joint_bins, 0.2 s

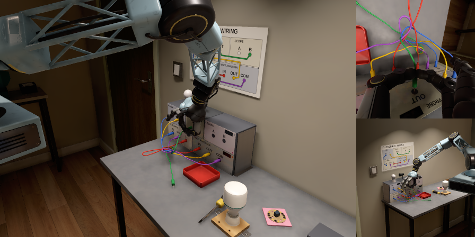R joints 48 73 54 91 -39 42 -68, 779 -57 139, 6 44 -90, 19 88 44, 0, tips 0 -11 159, 30 93 177, 0 8 161, -30 93 177. Torso joints 678. Base. Camera -19 -688 620, 71 59 -38, 64 -77 -1

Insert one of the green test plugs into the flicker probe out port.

127 129 128 126 128 129 128 0 128 128 128 128 128 128 128 128 128 128 128 128 128 128 128 128
